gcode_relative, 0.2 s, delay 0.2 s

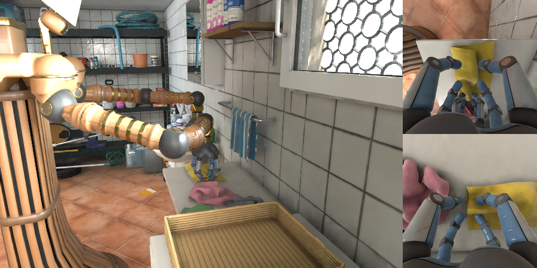R 693 -107 39, 0 0 -100, 76 65 0, 46, tips 0 -33 179, 33 0 179, 0 32 179, -32 0 179. L 713 90 124, 0 0 -100, 76 66 0, 63, tips 0 41 179, 40 0 179, 0 -41 179, -41 0 179. Base. Camera 264 -1393 611, 29 92 -25, 95 -31 -1

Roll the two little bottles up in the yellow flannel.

T1 G91 G1 X0.0 Y0.0 Z0.0 A0.0 B0.0 C0.0 S35.4
T1 M100 (thumb) 0.0 3.0 0.0
T1 M100 (index) -2.6 0.0 0.0
T1 M100 (middle) 0.0 -2.1 0.0
T1 M100 (ring) 2.7 0.0 -0.1
